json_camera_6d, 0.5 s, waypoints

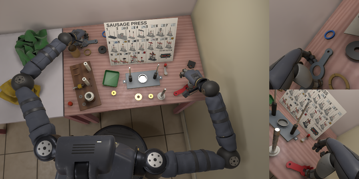R 278 -39 1025, 0 27 96, -34 -91 26, 64, tips 15 7 124, 24 86 125, 7 86 125, -10 40 66, -22 39 60. L -328 -311 1223, 1 27 96, -29 92 -25, 53, tips 15 -10 125, 24 -77 126, 6 -79 125, -10 -41 66, -22 -39 59. Base. Camera 1869, 0 -27 -96
{"right": {"position": [0.278, -0.039, 1.025], "rotation": [-0.941, 0.326, -0.090, -0.338, -0.905, 0.257], "gripper": 0.064, "thumb": [0.015, 0.007, 0.124], "index": [0.024, 0.086, 0.125], "middle": [0.007, 0.086, 0.125], "ring": [-0.010, 0.040, 0.066], "little": [-0.022, 0.039, 0.060]}, "left": {"position": [-0.328, -0.311, 1.223], "rotation": [0.958, 0.273, -0.084, -0.286, 0.925, -0.252], "gripper": 0.053, "thumb": [0.015, -0.010, 0.125], "index": [0.024, -0.077, 0.126], "middle": [0.006, -0.079, 0.125], "ring": [-0.010, -0.041, 0.066], "little": [-0.022, -0.039, 0.059]}, "base": [0.000, 0.000, 0.000]}

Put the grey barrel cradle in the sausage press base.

{"right": {"position": [0.278, -0.040, 1.025], "rotation": [-0.941, 0.326, -0.090, -0.338, -0.905, 0.257], "gripper": 0.064, "thumb": [0.015, 0.007, 0.124], "index": [0.024, 0.086, 0.125], "middle": [0.006, 0.087, 0.125], "ring": [-0.010, 0.040, 0.066], "little": [-0.021, 0.039, 0.060]}, "left": {"position": [-0.328, -0.313, 1.202], "rotation": [0.958, 0.274, -0.083, -0.286, 0.923, -0.258], "gripper": 0.033, "thumb": [0.017, -0.041, 0.119], "index": [0.022, -0.059, 0.122], "middle": [0.006, -0.063, 0.121], "ring": [-0.010, -0.041, 0.061], "little": [-0.020, -0.040, 0.056]}, "base": [0.000, 0.000, -0.001]}
